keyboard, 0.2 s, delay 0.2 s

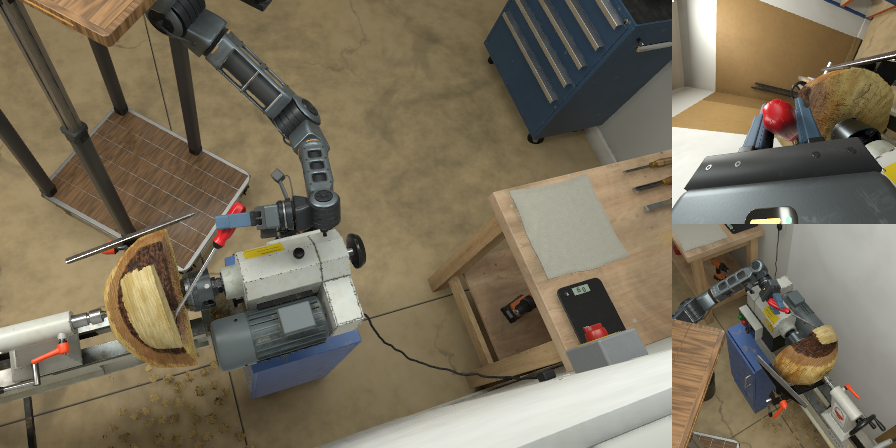R -81 1077 465, -98 11 -15, 3 90 44, 32. Camera 2394, 14 91 40, 99 -15 0

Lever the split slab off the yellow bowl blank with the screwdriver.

> a3 r21 s13 i5 e1 l2 x32
